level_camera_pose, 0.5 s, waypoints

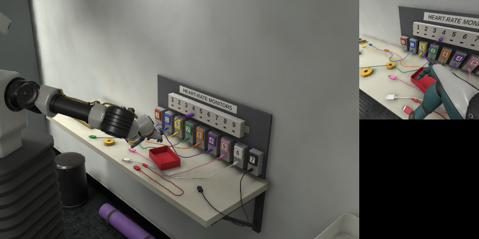R -156 828 1608, -38 86 35, 65 -2 76, 96, tips 15 -36 106, 21 80 126, 5 150 105, -13 114 119, -30 108 100. Base. Camera 1829, 0 41 91, 100 -1 0
R461707652462586535565498576096t500500500i500500500m500500500r500500500l500500500 B500500500

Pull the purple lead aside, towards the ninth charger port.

R462708654462586534565499576096i500501500m500501499 B503500500
